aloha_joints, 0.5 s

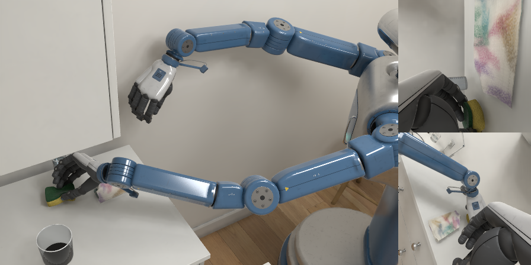R joints 106 -9 -93 39 109 -59 -32, 897 268 201, 25 -6 -97, 26 97 0, 30, tips 21 40 176, 30 92 178, 6 92 178, -18 93 173, -39 96 155. L joints 69 31 -26 38 68 -47 -98, 1110 551 36, 70 36 -61, -49 87 -4, 28, tips 21 -37 176, 30 -92 178, 6 -81 179, -18 -81 173, -39 -84 155. Torso joints 226. Camera 465 1552 1206, 15 -77 -62, -97 -23 5
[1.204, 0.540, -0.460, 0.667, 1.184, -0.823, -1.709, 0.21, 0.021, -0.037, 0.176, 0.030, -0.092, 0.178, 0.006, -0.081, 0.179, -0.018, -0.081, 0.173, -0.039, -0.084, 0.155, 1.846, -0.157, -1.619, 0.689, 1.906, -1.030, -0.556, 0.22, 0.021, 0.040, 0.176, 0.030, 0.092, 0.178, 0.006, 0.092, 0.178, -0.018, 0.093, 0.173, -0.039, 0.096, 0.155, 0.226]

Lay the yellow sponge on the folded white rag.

[1.127, 0.645, -0.536, 1.006, 1.034, -0.865, -1.325, 0.08, 0.022, -0.047, 0.174, 0.030, -0.085, 0.177, 0.006, -0.076, 0.177, -0.018, -0.079, 0.173, -0.039, -0.083, 0.155, 1.846, -0.157, -1.618, 0.688, 1.906, -1.031, -0.557, 0.23, 0.021, 0.040, 0.176, 0.030, 0.092, 0.178, 0.006, 0.093, 0.178, -0.018, 0.092, 0.173, -0.039, 0.096, 0.155, 0.226]
